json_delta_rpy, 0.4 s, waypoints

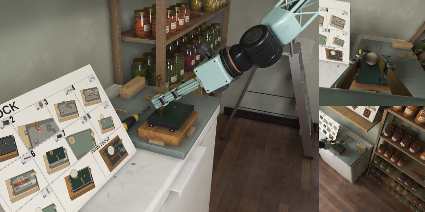R 958 576 142, 81 0 -58, 0 -100 0, 50. Camera 592 1430 559, 37 -82 -43, -91 -41 0

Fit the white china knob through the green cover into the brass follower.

{"arm": {"position": {"x": 0.3, "y": 0.1, "z": -9.3}, "grip": 0.23}}
